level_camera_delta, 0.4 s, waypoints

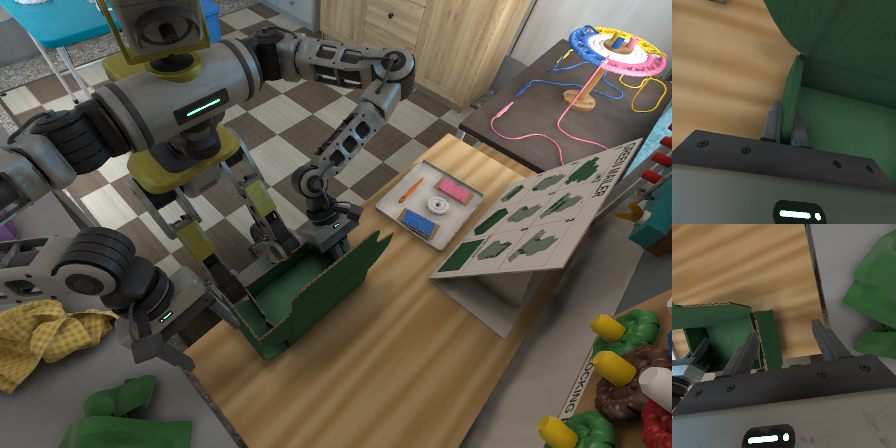R -164 532 146, 40 90 -16, -70 19 -69, 75. L 64 666 358, 43 78 -45, -72 0 -69, 9. Base. Camera 687, 5 82 57, 100 -6 0

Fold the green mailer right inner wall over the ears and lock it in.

R495502494502501500500 L500510498498499498498 B500500500
